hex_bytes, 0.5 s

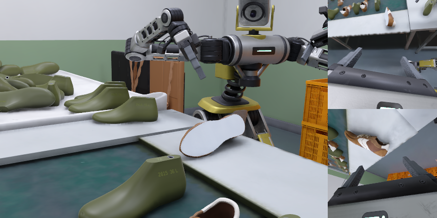R 113 121 1087, 41 79 -45, 26 38 89, 110. L 540 68 1206, -55 62 -56, -44 35 82, 110. Camera 324, 0 22 97, 100 -1 0

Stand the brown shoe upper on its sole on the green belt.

8476CCA468E69E54283C8800800800800800800000
